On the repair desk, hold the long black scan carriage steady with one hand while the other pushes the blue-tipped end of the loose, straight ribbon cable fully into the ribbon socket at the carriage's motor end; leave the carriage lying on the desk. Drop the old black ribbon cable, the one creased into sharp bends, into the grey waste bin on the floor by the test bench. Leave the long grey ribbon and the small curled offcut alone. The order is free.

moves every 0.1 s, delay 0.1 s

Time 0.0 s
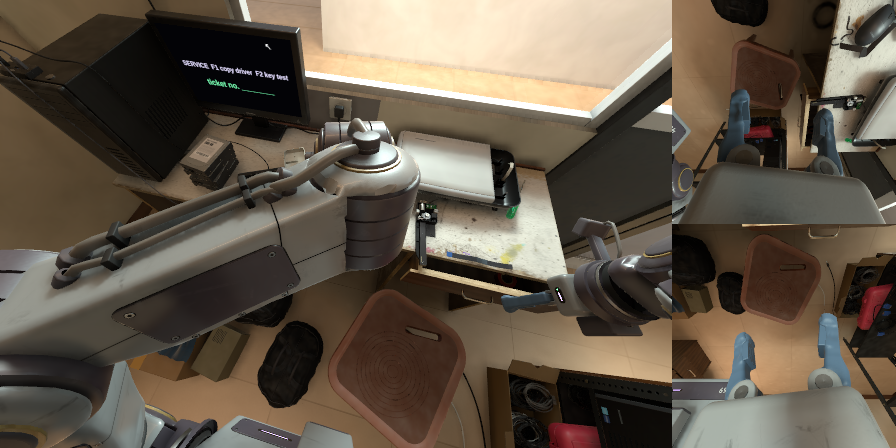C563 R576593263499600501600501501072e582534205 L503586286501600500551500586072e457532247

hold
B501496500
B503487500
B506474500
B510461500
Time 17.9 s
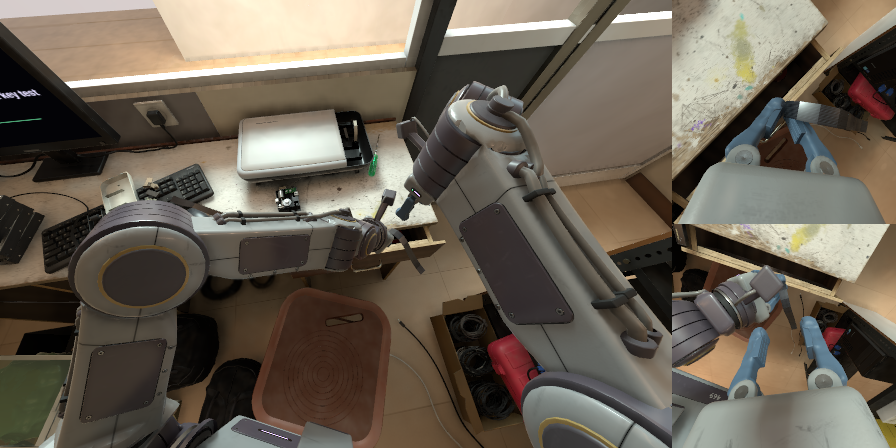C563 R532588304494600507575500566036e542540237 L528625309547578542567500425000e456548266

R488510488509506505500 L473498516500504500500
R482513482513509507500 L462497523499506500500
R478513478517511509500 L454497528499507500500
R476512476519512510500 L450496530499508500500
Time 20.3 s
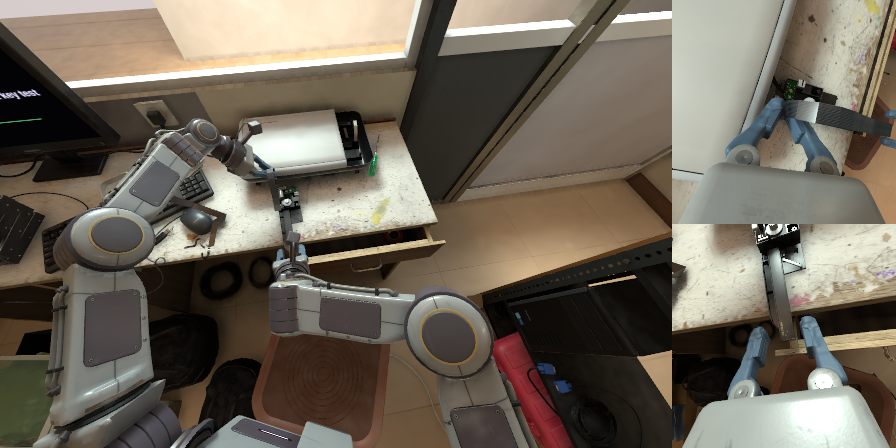C563 R469636300480565574597500526036e531574254 L454622351561578514526496404000e420572278

hold
hold
R500503502e502505501 L502504498
R499506505501501500500e501512502 L505509495
R499511507e501517503 L508514493500501500500
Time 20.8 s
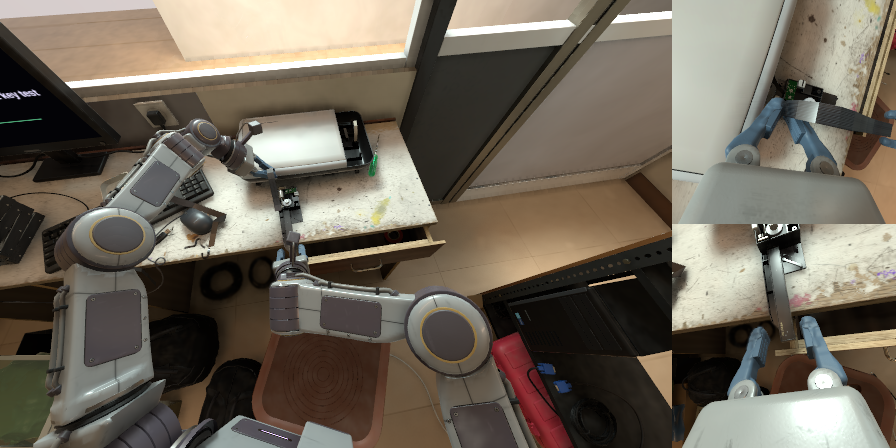C563 R469636301480564574597500526036e531575254 L454623351561578514526496404000e419572278

R498514508e501523504 L510517491
R499513507500501500500e501521504 L510515492
R499511506e502517502 L509513493500501500500
Re501511502
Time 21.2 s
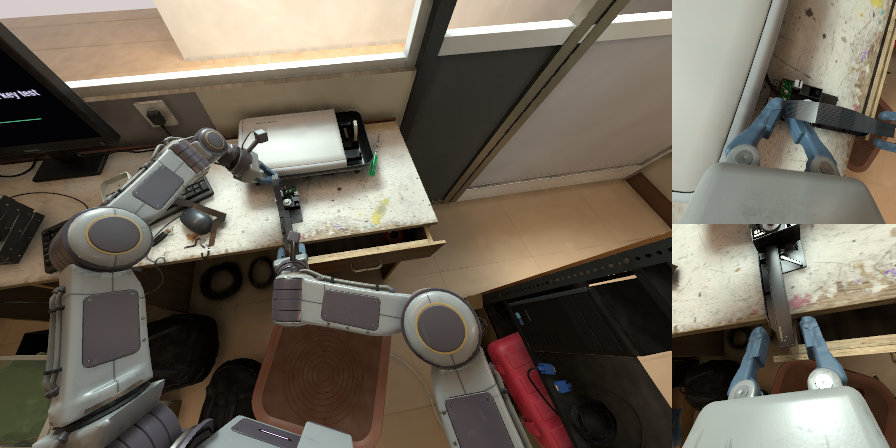C563 R469640303481564574597500525036e531581255 L457628349561578513525496403000e419571278

R499504502
hold
hold
hold
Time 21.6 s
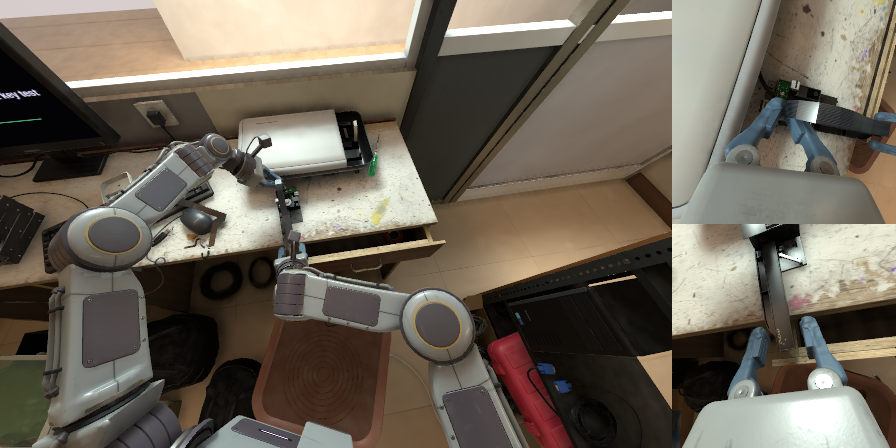C563 R469641303481564574597500524036e531583255 L458629348562578513525496403000e419571278

R500500500500500500464
hold
hold
hold
hold
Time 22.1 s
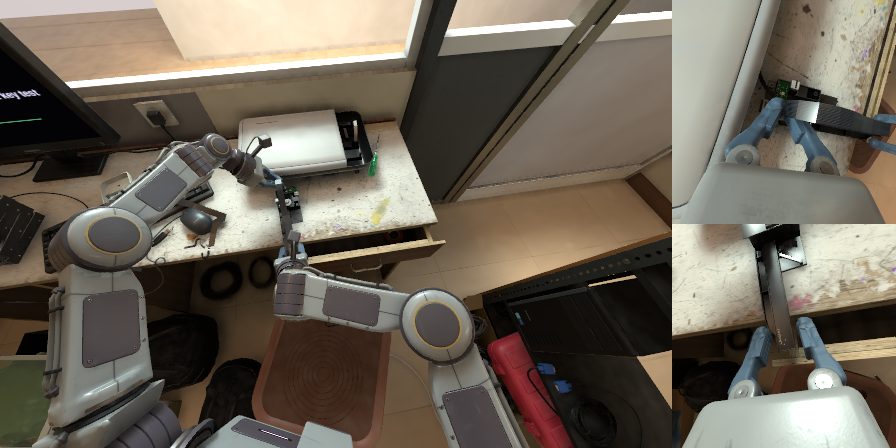C563 R469641303481564574597500524019e531583255 L458629348562578513525496403000e419571278

hold
hold
hold
hold
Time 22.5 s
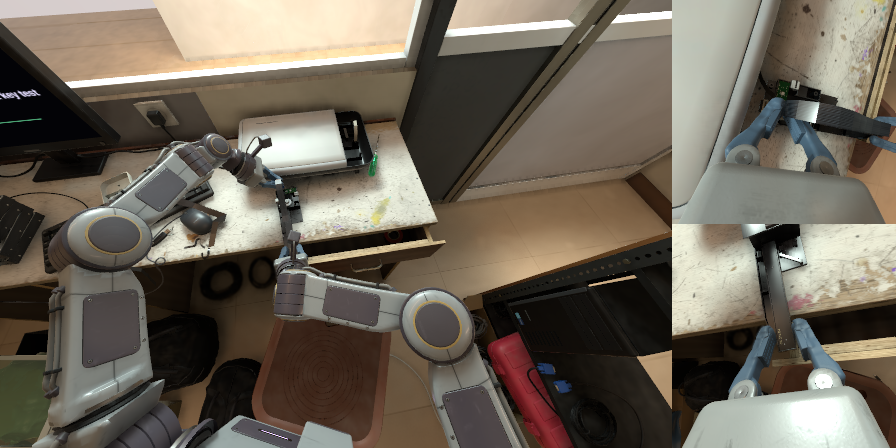C563 R469641303481564574597500524018e531583255 L458629348562578513525496403000e419571278

hold
R501500499
R502500495 L500501500
R503500491e504504502 L500503500
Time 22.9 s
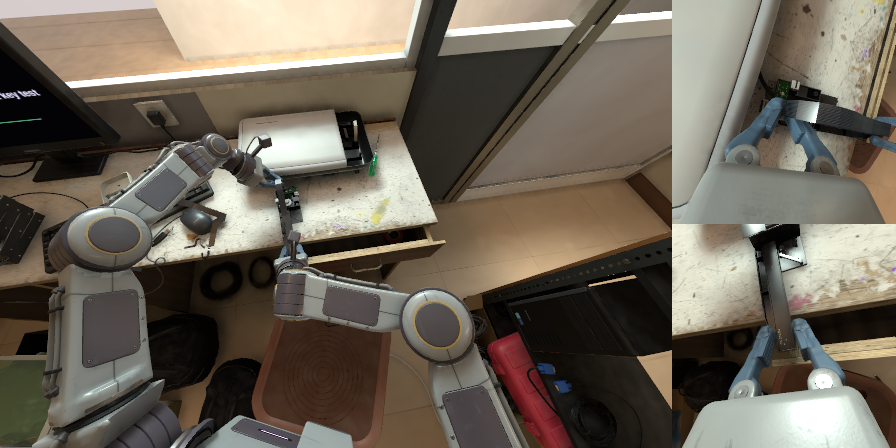C563 R469641303481564574597500524018e532583255 L458629348562578513525496403000e419571278

R503500488e505507502 L500506500
R503500487e505508502 L500509500
R502500490e505509501 L500509500
R501500494e504510501 L500509499
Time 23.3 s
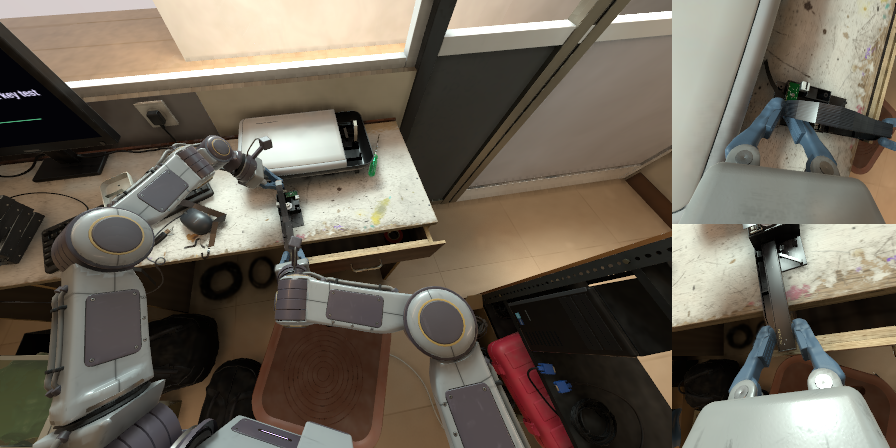C563 R470641299481564574597500524018e533585256 L458631348562578513525496403000e419572278

R500500497
R500500499
L500501500
hold
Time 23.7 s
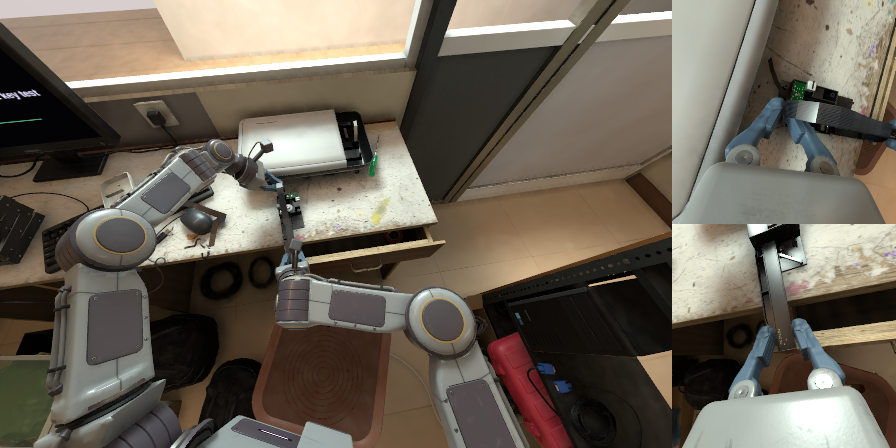C563 R470642299481564574597500524018e534587256 L458633348562578513525496403000e419573278

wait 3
L500501500502500494500
L500502500503500489500
L499503500503500486500
L498503500503499486500
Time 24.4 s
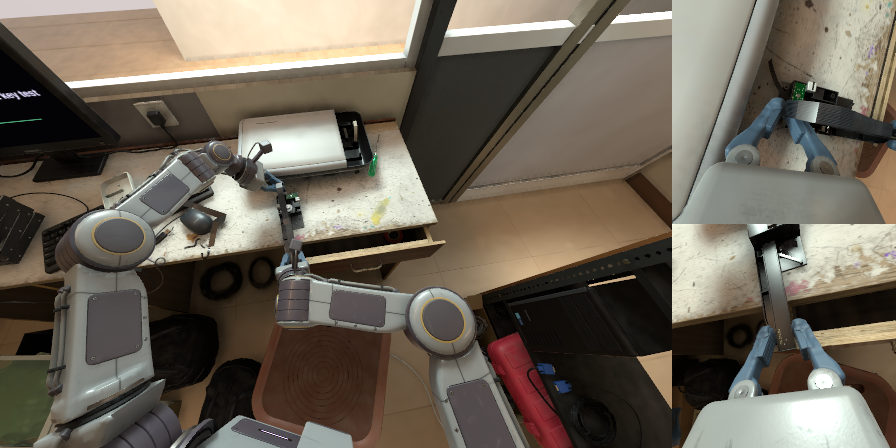C563 R470642299481564574597500525018e534587256 L458633348566574514524497403000e416575278

L498503500
L499503500502499494500
hold
L499501500
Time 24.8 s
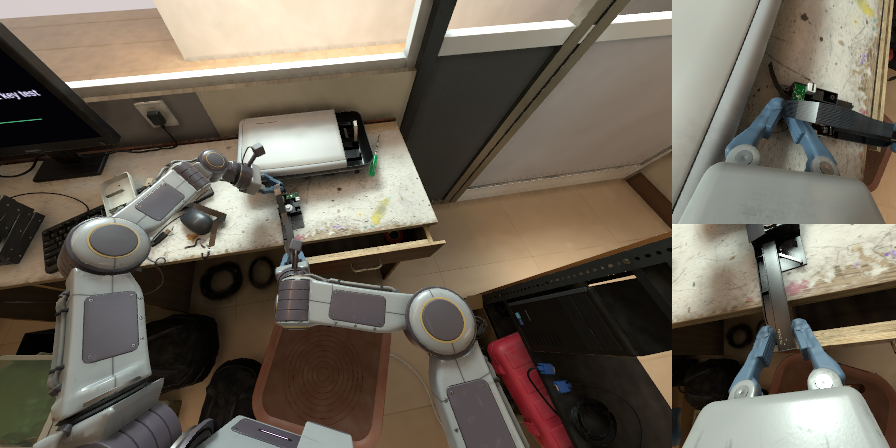C563 R470642299481564574597500524018e534587256 L458634348573566516525496403000e413579277

L498500500500500501500
L497501499499501503500
L499501499498501507500
L501502500497501512500
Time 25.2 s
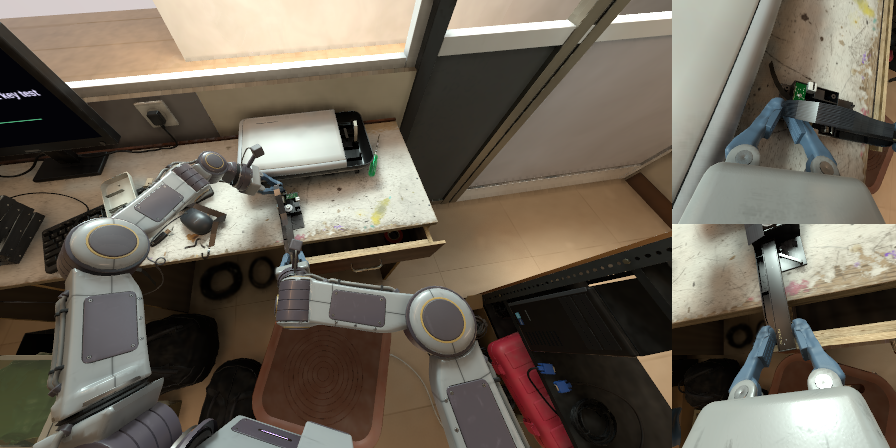C563 R470642299481564574597500525018e534587256 L457634348573567516525497403000e414578277

L503503500497500513500
L503503500497500512500
L502503500498500508500
L501504499
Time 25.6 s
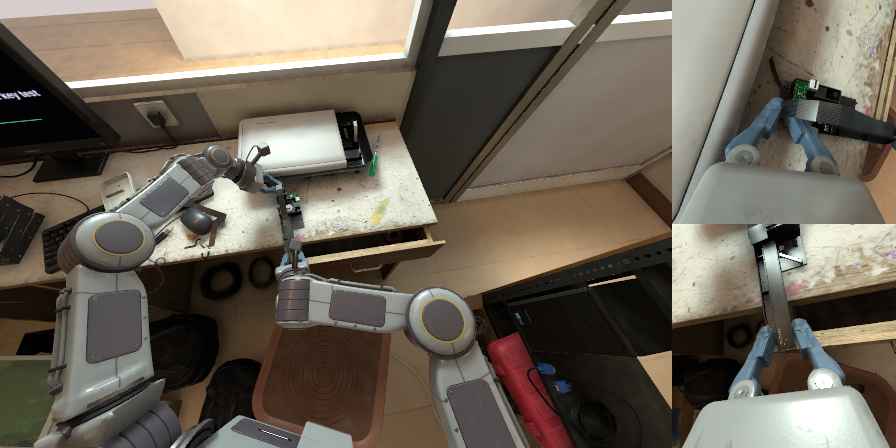C563 R470642299481564574597500524018e534587256 L458635348564576514525497403000e418574278

hold
hold
hold
L501505498
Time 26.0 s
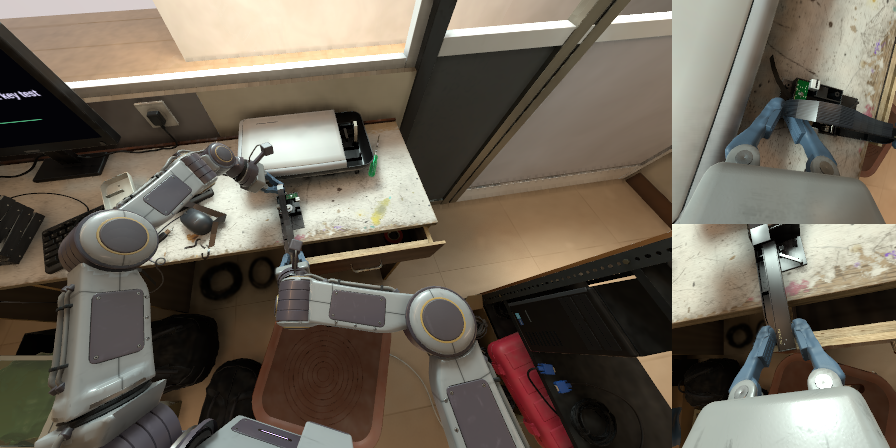C563 R470642299481564574597500524018e534587256 L458635348562577513525497403000e419574278

L501506498
L501508498
L500509498
L500509498
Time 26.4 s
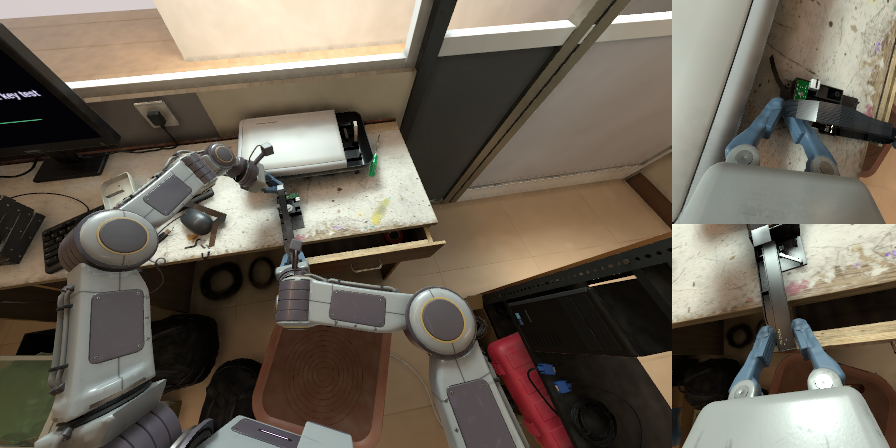C563 R470642299481564574597500524018e534587256 L458635348562577514525497403000e419574278

L501510498
hold
hold
L502506498
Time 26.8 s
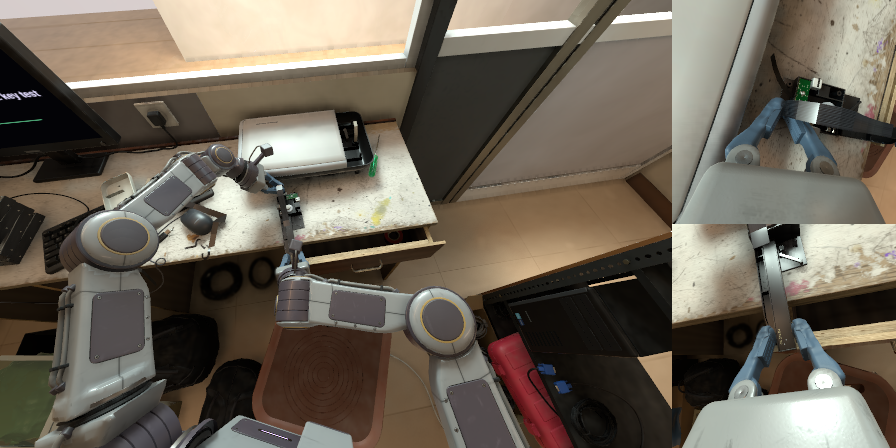C563 R470642299481564574597500524018e534587256 L458636348562577514525497403000e419575278

L502503499
L502502499
hold
L502501499
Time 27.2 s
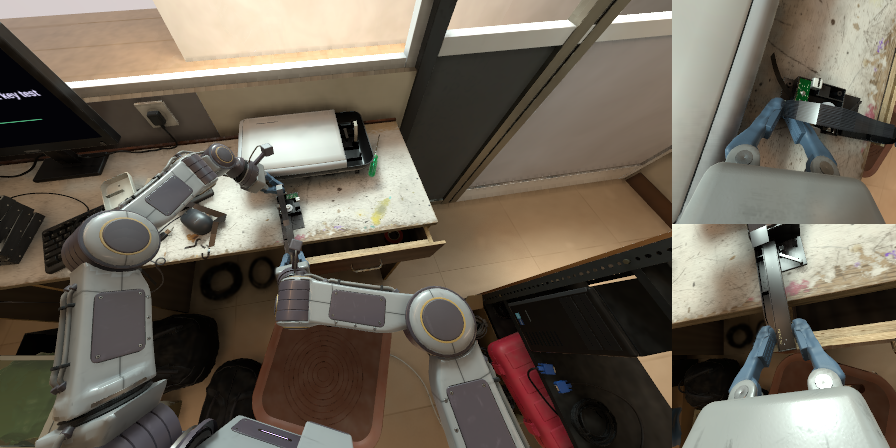C563 R470641299481564574597500524018e534587256 L458636348562578513525497403000e419575278

hold
hold
hold
hold
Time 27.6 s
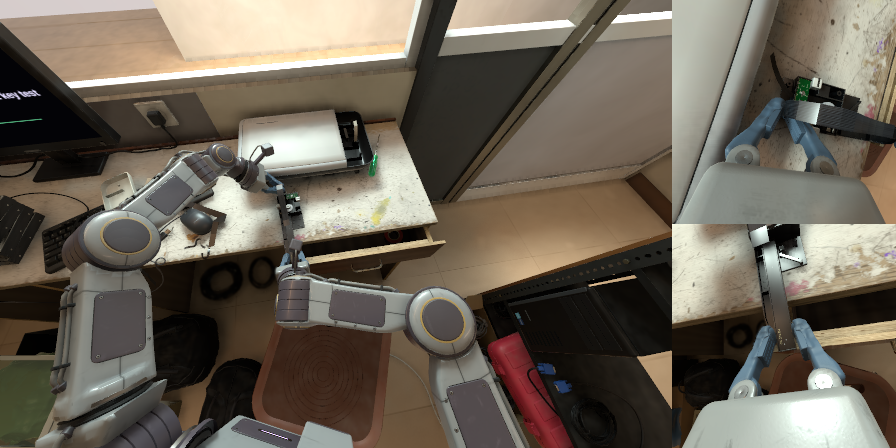C563 R470641299481564574597500524018e534587256 L458636348562578513525497403000e419575278

L501501499500500500510
L501501499500500500508
hold
L501501500
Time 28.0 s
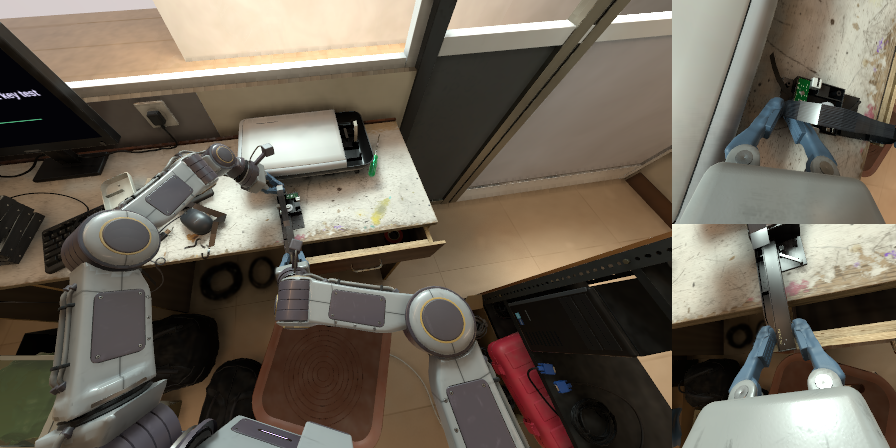C563 R470642299481564574597500524018e534587256 L458636348562578513525497403010e419574278

hold
hold
L501500500
L502497500501500500500
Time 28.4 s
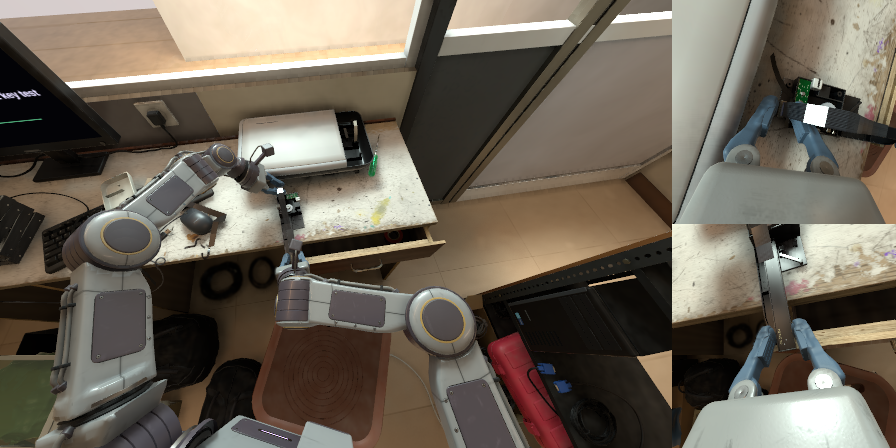C563 R470642299481564574597500524018e534587256 L458636348562578513525497403014e419575279

R500500500 L503493500503500501500
R501500497 L503492501
R501500494e502506500 L502493501
R502500492e503508500 L501497501501500500500
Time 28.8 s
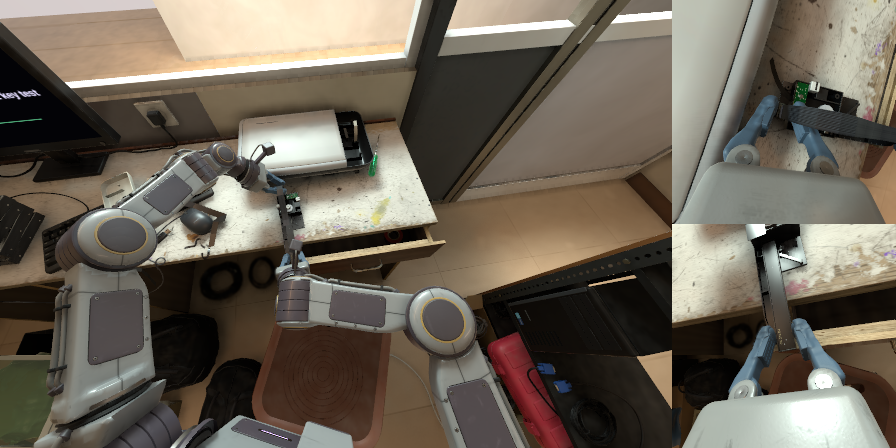C563 R470641298481564574597500524018e534587256 L459634348561578515525500403014e419572278

R502500492e503509499
R502500494e503508500 L500503500
L500504500
L500506500
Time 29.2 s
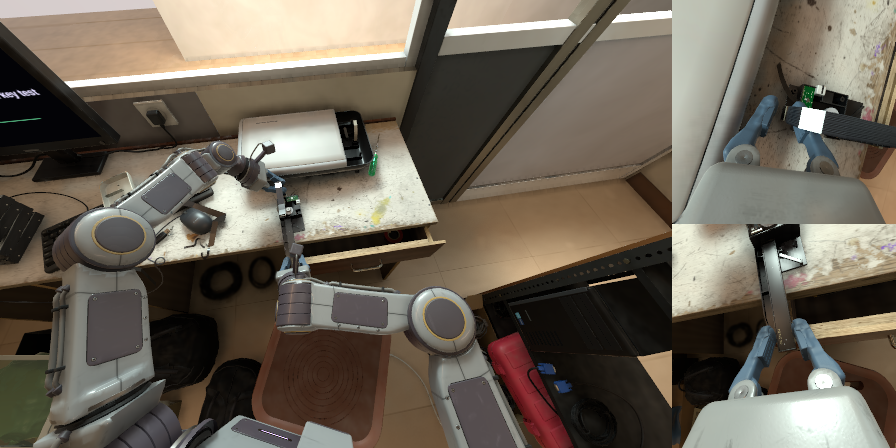C563 R471641296481564574597500525018e535590256 L459634348561578515525500403014e419572278

L500507499
L500507499
L500508498
L500509498
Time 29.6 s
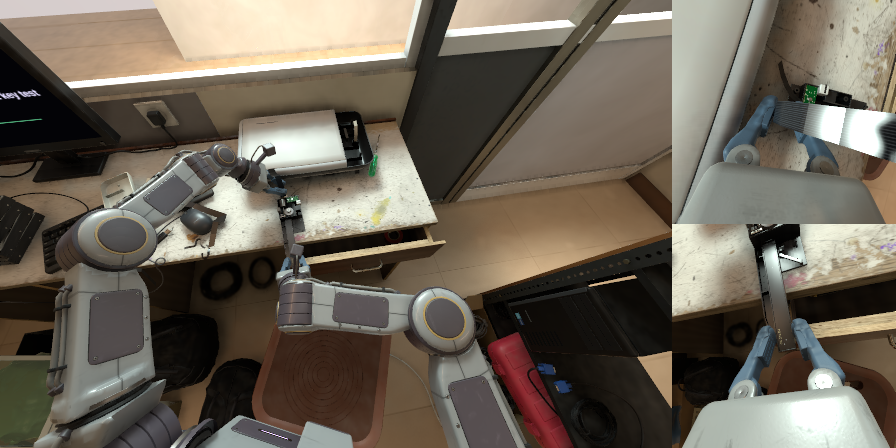C563 R471641296481564574597500525018e535590256 L459635348561577516525500403014e419573278

L500511497
L500513497
L500513497
hold
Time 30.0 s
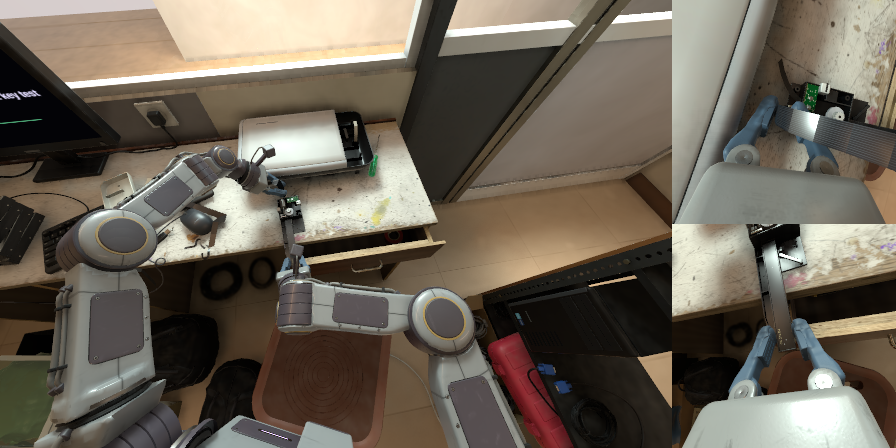C563 R471641296481564574597500525018e535590256 L459636348562577516525500403014e419573278

L500511497
hold
hold
hold
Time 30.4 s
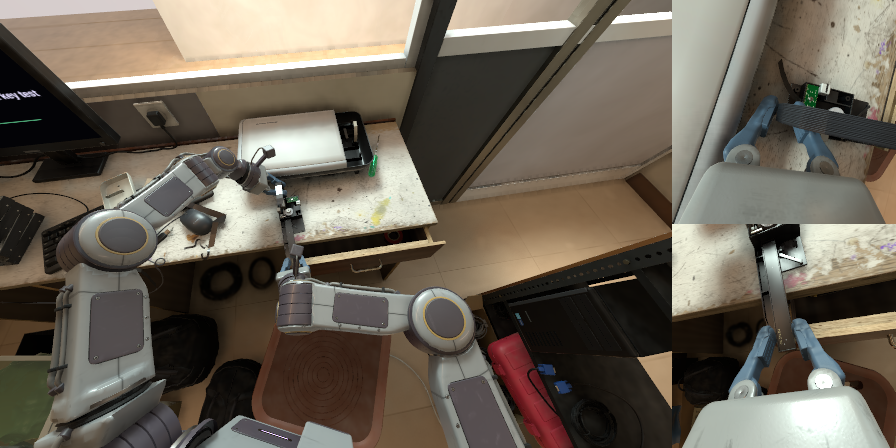C563 R471641296481564574597500525018e535590256 L459636348562577516525500403014e419574278

hold
R500500499500500500518 L500501499
L500494500
R499500499e503518499 L500492500
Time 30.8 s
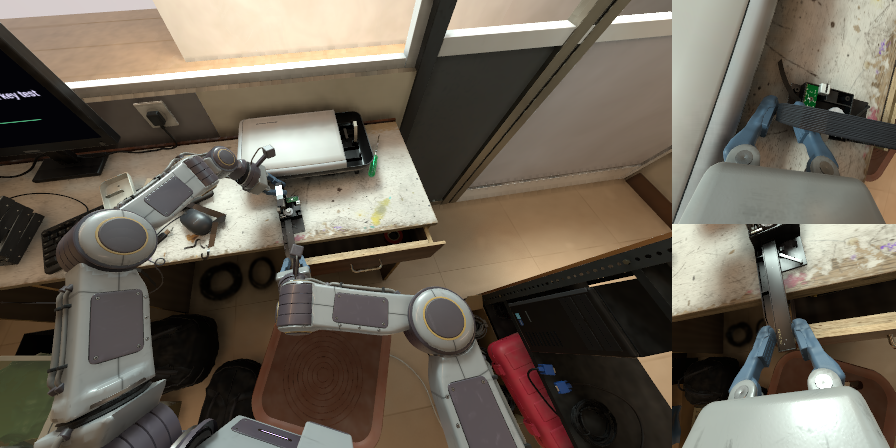C563 R471641296481564574597500525020e535590256 L459636348562577515525499403014e419573278

Re506540496
Re507556492
Re506562487
Re504561482
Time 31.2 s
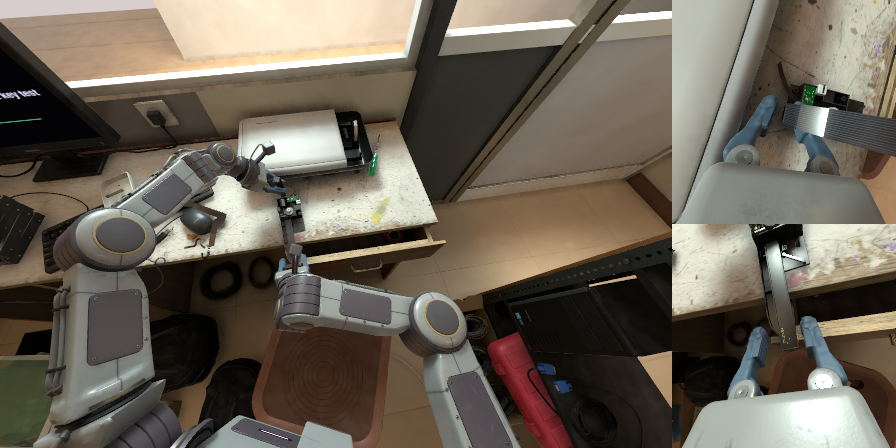C563 R470641296481564574597500525036e537604254 L459634348561578515525500403014e419572278

Re503557478
Re503551477 L500500500
Re504543477
R502501500e506536479
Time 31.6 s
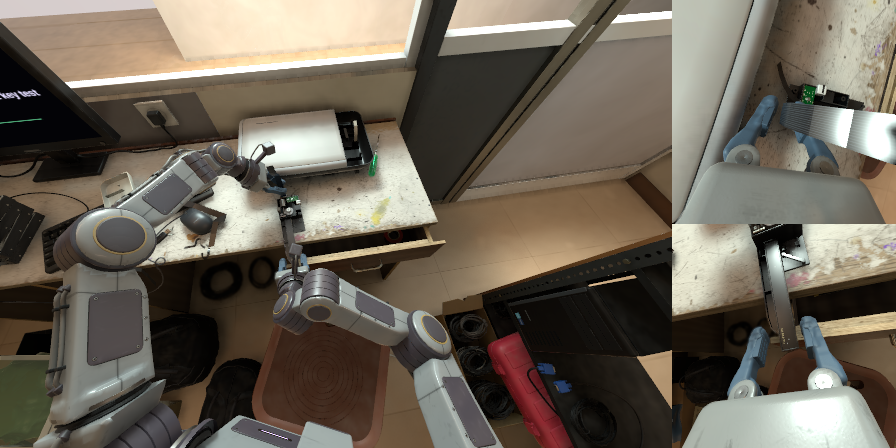C563 R470641296481565574597500525036e537620248 L459634348561578515525500403014e419572278

Re508529481
Re509524484
Re509519486
Re508516488 L500500500
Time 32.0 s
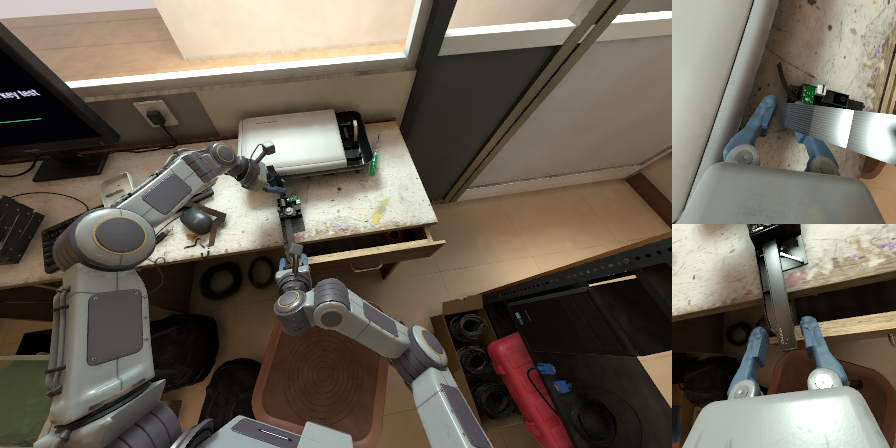C563 R471641296481565574597500524036e539629242 L459634348561578515525500403014e419572278

hold
Re504510491
hold
R501499499 L499498499
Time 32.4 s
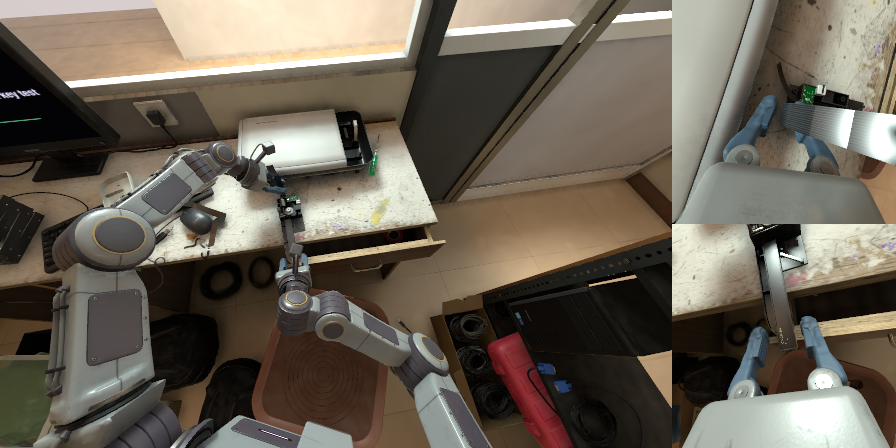C563 R470641296481565574597500525036e541632239 L459634348561578515525500403014e419572278

R502494496 L495491494
R503486492 L488483490
R504477488500500500500 L475481486500498500500
R506472485e499500500 L464484483500494500500
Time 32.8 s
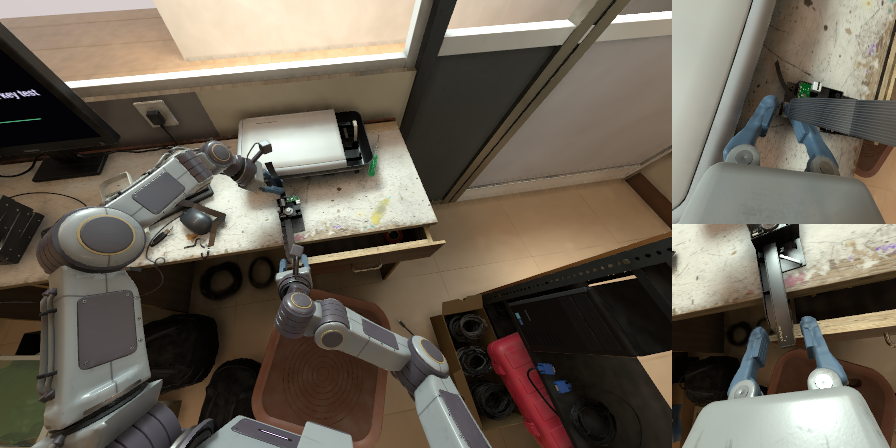C563 R471638294481564574597500525036e541633238 L456630346561578516525500403014e416568276

R512471486 L462490480500488500500e467474474
R519473488500499500500 L467494478500482500500e466474471
R527477491500498500500 L473497476500478500500
R533481495 L477499476500476500500
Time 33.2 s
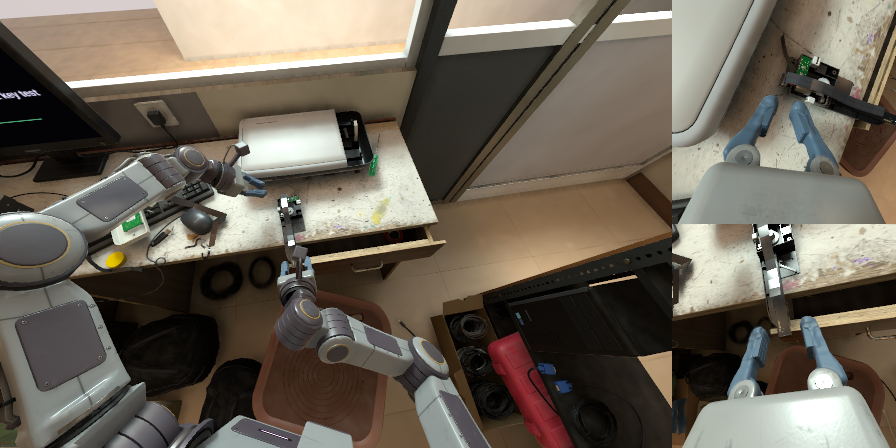C563 R476629290480564574597501526036e542634238 L445627340558577526541501409014e406560267

R535484497500498499500 L478499475500476500500
R536485498500498499500 L477499476499476500500
R536485499500497499500 L477499476499476500500
R537485499 L477499476499475500500
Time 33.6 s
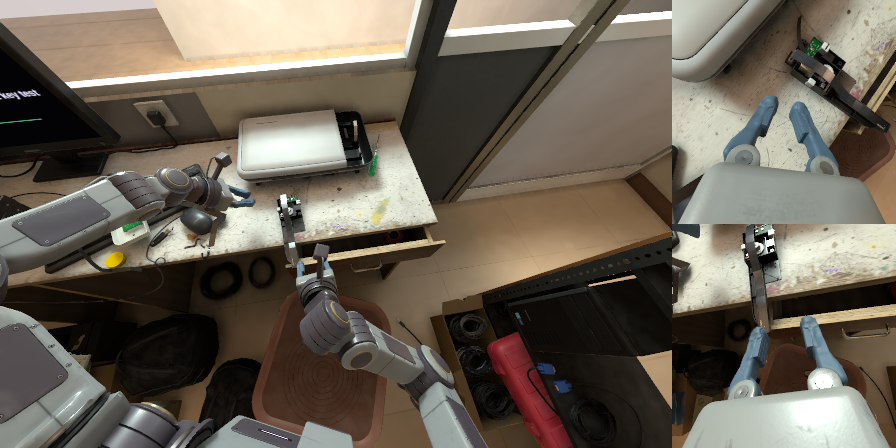C563 R488623289477564573596500529036e545638233 L437627331548577542566500425014e398554257

R537486499500498500500 L478499476500475500500
R537486499500498500500 L478498476500475500500
R537486499500498500500e499508489 L477499476500476500500
R537486499500498499500e501505494 L477499476500476500500e496485474
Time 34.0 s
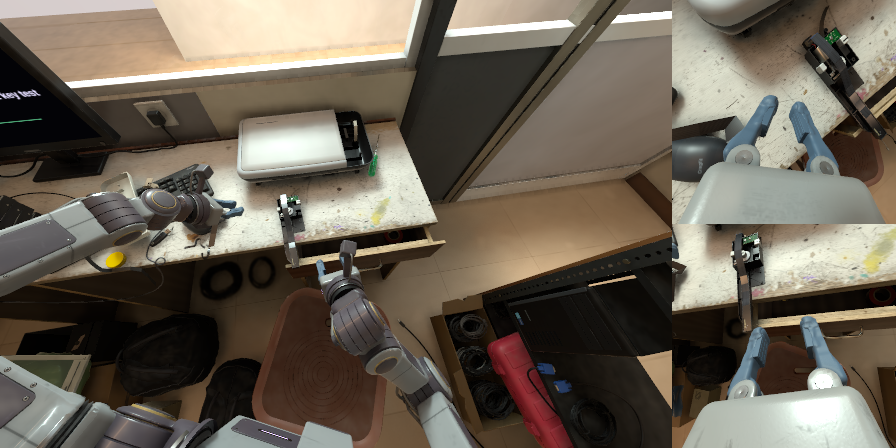C563 R500619289475565572595501532036e544642228 L430626323535577553583500445014e392552247

R537485499501498499500e503502498 L477500476500475500500e519467482
R537485499501498499500e504500500 L476501477500475500500e533459488
R537485499500498500500e505498503 L474507479500475500500e534465496
R537486499500498500500e507496506 L472514482500475500500e527478502
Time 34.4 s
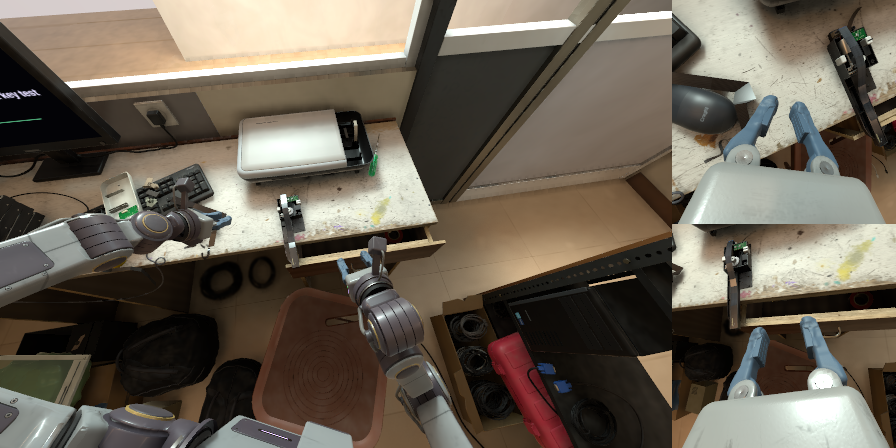C563 R510615288474564572594500534036e545643227 L424627317522577560594500466014e398542242

R536486498500498500500e510495509 L470520485500475500500e523488510
R535487499500498499500e516492511 L471523487500476500500e523493516
R530489499e519492511 L476521489500479500500e520497517
R523492500501499500500e519492509 L482516491500484500500e516499515
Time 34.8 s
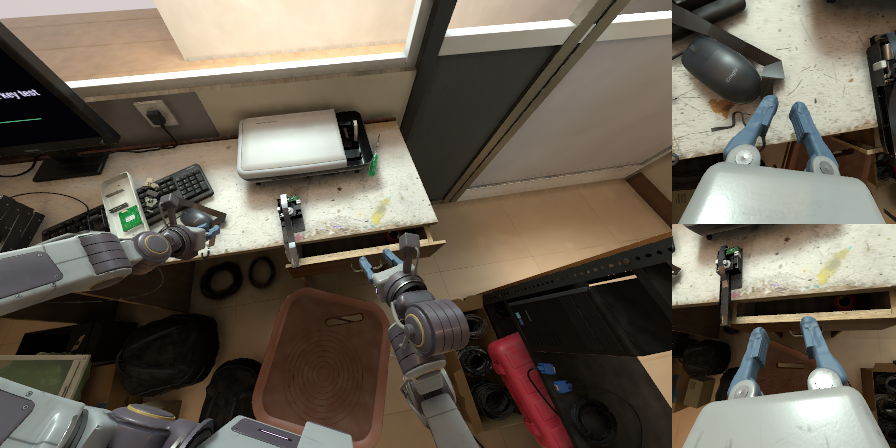C563 R521611288472564571593500537036e548641230 L415633312506577564600500491014e405539246

R514495501 L489510494500490500500e513499511
L493505497e511498508
hold
hold
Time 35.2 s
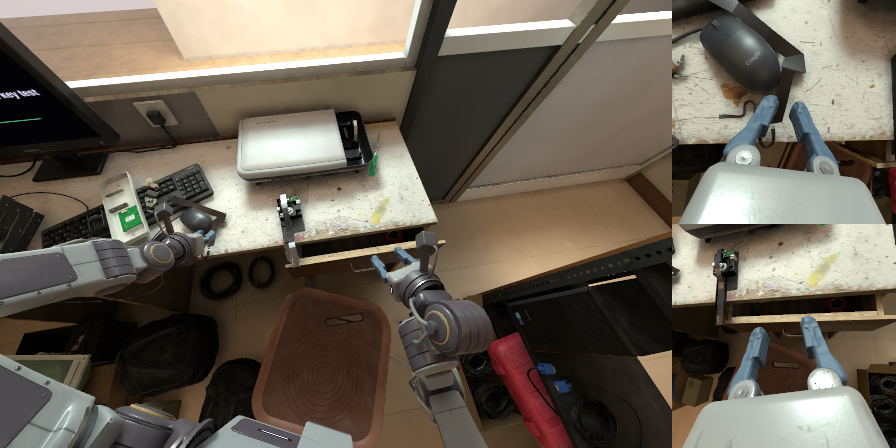C563 R524609288471564572593500537036e551640231 L412636311500577564600500500014e409538249

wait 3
L500500500500500500511
L500503502
L500505504
L501509506
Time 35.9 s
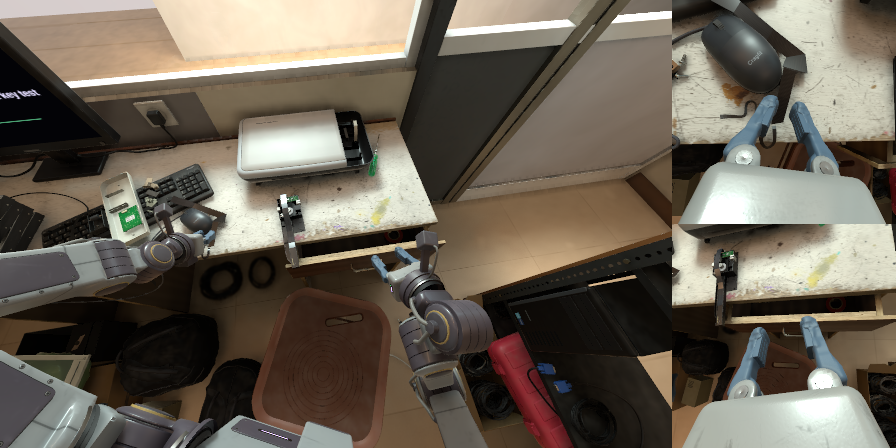C563 R524609288471564572593500537036e552640231 L412636311500577564600500500016e409539250

L501511507
L500512508
L500512508
L500510508
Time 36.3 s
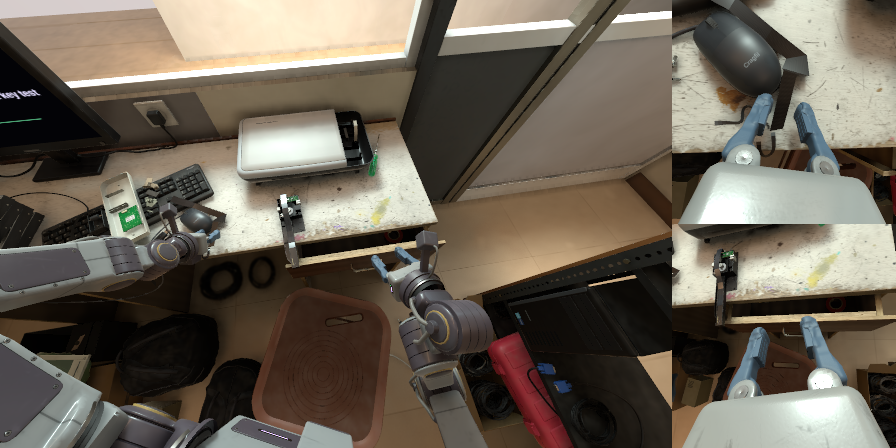C563 R524609288471564572593500537036e552640231 L412639313500577564600500500025e408542253

L500508506
hold
L500503502
hold
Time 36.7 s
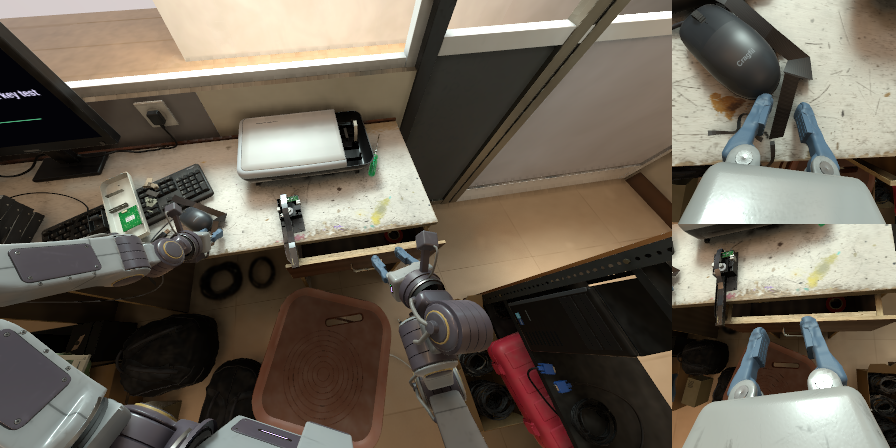C563 R524609288471564572593500537036e551640231 L412642315500577564600500500025e408543255

hold
hold
L500500500500500500475
hold
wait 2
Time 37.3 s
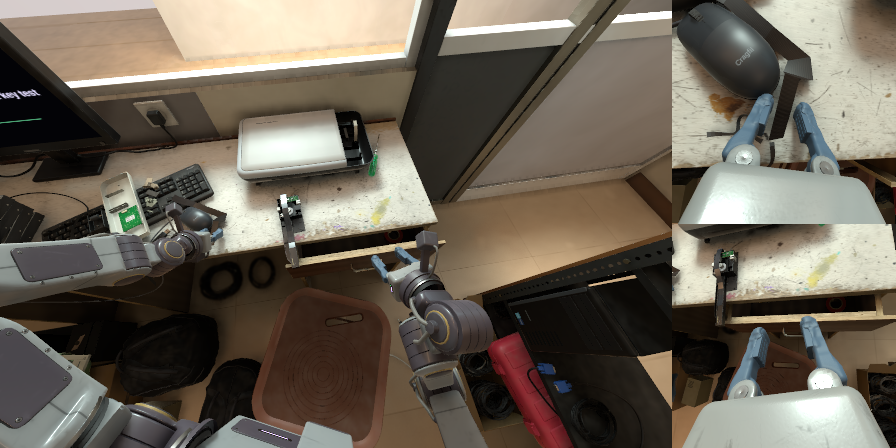C563 R524609288471564572593500537036e551640231 L412642315500577564600500500016e408544255

hold
hold
hold
hold
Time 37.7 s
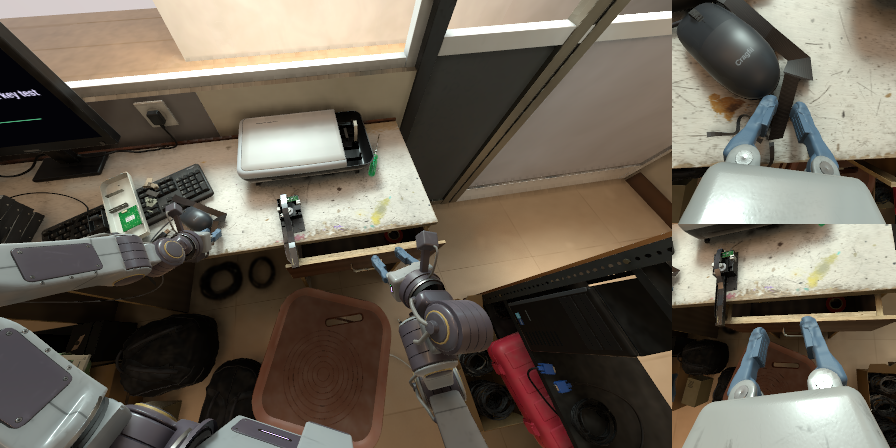C563 R524609288471564572593500537036e551640231 L412642315500577564600500500015e408544255

L500498499
L500486497
L501470494
L503452492e528464469
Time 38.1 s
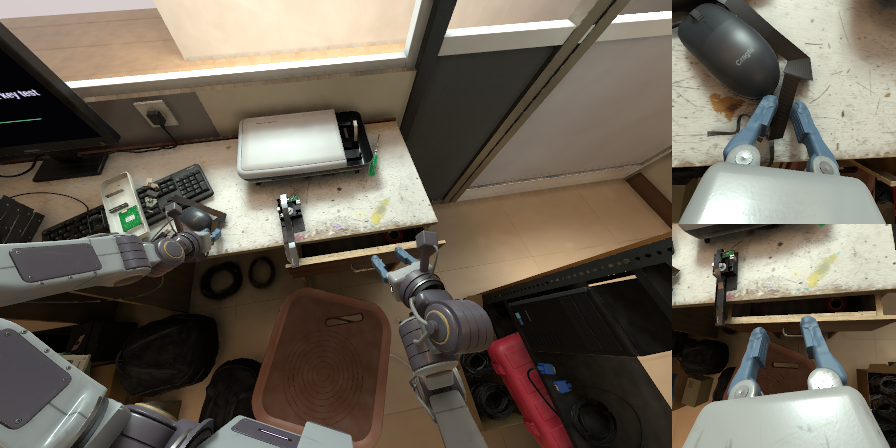C563 R524609288471564572593500537036e551640231 L412639314500577564600500500014e409541253

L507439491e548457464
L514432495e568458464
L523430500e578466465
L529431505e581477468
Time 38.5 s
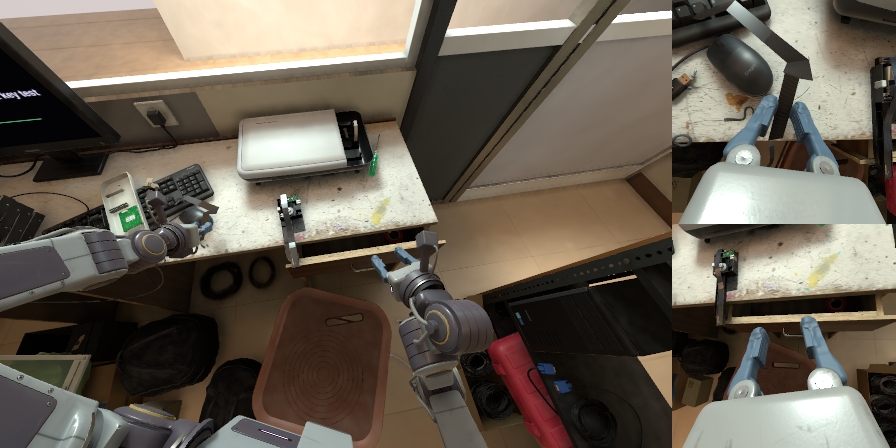C563 R524610288471564572593500537036e552640231 L416619313500577564600500500014e426528242

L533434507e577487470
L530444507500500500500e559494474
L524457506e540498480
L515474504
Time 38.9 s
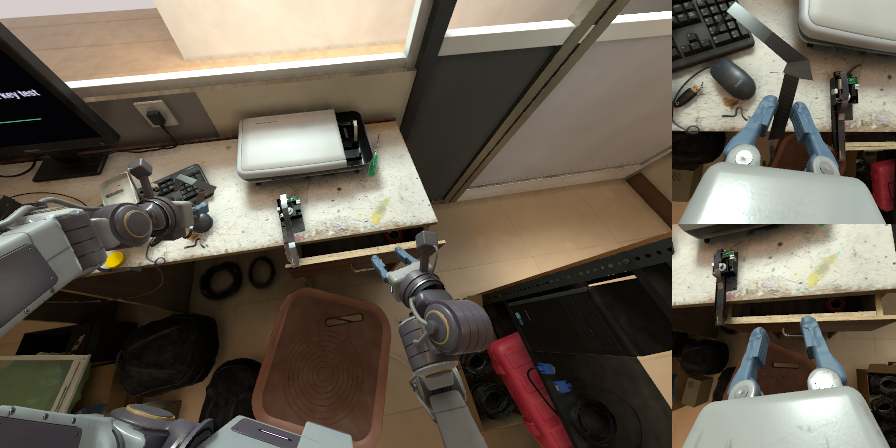C563 R524610288472564572593500537036e551640231 L424602314500577564600500500014e447525234

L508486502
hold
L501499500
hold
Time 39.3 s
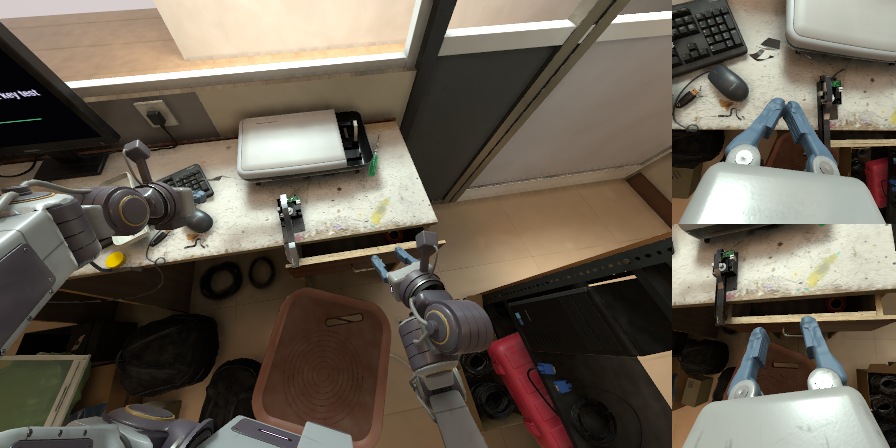C563 R524610288471564572593500537036e552640231 L427597315500577564600500500000e449525232

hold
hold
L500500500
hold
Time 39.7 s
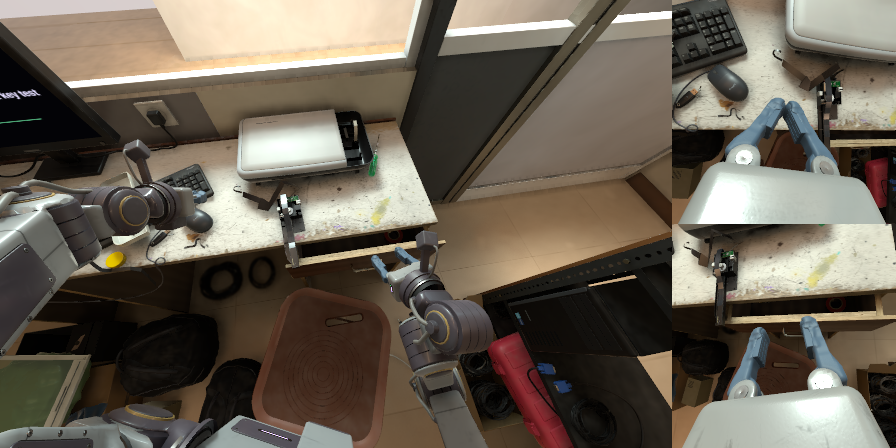C563 R524610288471564572593500537036e551640231 L427597315500577564600500500000e449525232

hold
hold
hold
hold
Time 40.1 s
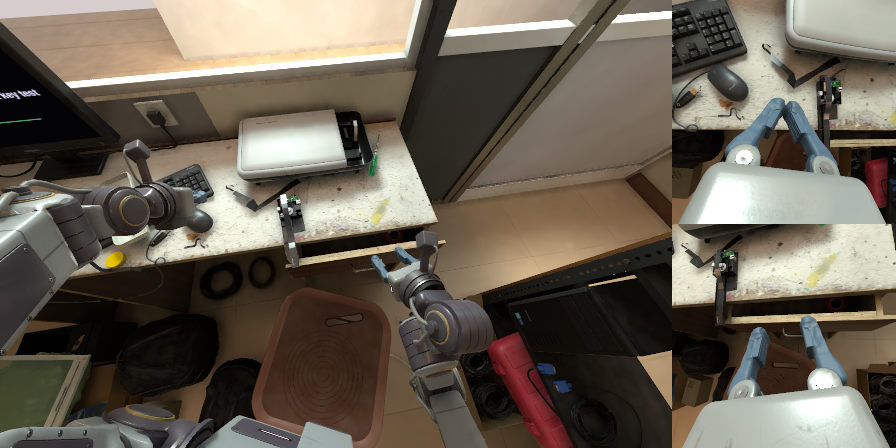C563 R524610288471564572593500537036e551640231 L427597315500577564600500500000e449525232

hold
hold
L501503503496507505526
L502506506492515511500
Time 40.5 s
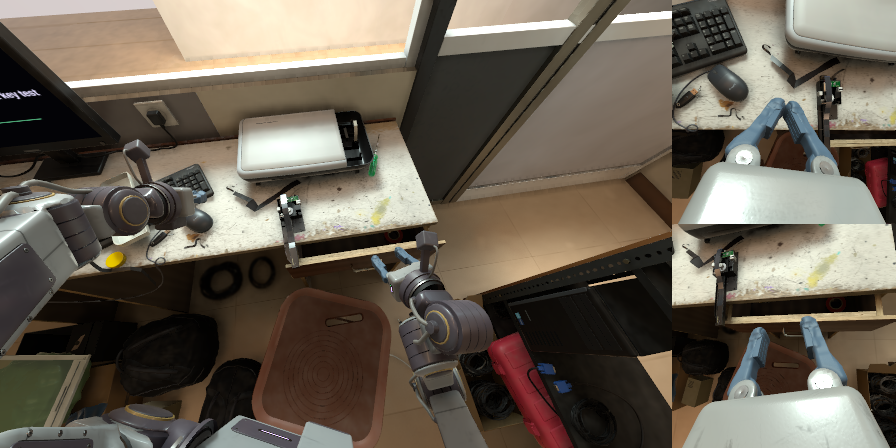C563 R524610288471564572593500537036e551640231 L427597315500577564600501499000e449525232

L502510509488524518500
L503512512485530522500
L503514513483534525500
L503515513481535526500
